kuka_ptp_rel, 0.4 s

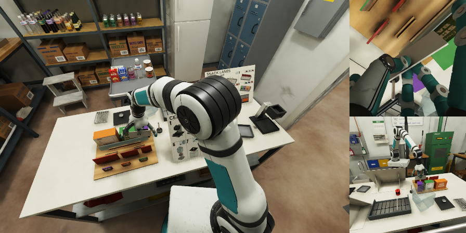R joints -44 29 98 10 50 26, 447 423 149, -4 14 -99, 98 22 -1, 0, tips 0 -6 146, 90 -29 145, 6 7 148, -5 7 148, -90 -29 145. Torso joints 710. Base. Camera 19 194 793, 65 4 -76, 7 -100 0

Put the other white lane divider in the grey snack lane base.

PTP_REL {A1 8.69, A2 -3.16, A3 0.44, A4 3.21, A5 -0.95, A6 4.38}
GRIP(7.3)
